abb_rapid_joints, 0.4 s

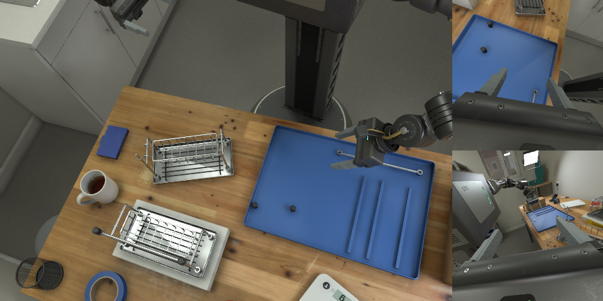R joints 2 56 29 127 -64 52 -111, 343 -292 307, 4 100 -7, 100 -4 -3, 110. L joints 99 76 -116 127 -36 9 -114, 417 289 121, 20 -65 -73, -96 -29 -1, 80. Torso joints 809. Camera 844 344 1028, -29 -32 -90, -50 86 -15
T_ROB_R: MoveAbsJ [1.6,56.3,29.2,127.1,-64.4,52.2,-111.1], vmax, fine, tool0;
T_ROB_R: g_MoveTo 110.0;
T_ROB_L: MoveAbsJ [99.1,76.4,-116.2,127.0,-35.7,9.3,-114.3], vmax, fine, tool0;
T_ROB_L: g_MoveTo 80.1;
Set_torso [808.8];

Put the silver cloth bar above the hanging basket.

T_ROB_R: MoveAbsJ [1.7,56.3,29.1,127.0,-64.4,52.1,-111.2], vmax, fine, tool0;
T_ROB_L: MoveAbsJ [95.3,88.5,-117.8,118.4,-42.1,22.4,-137.5], vmax, fine, tool0;
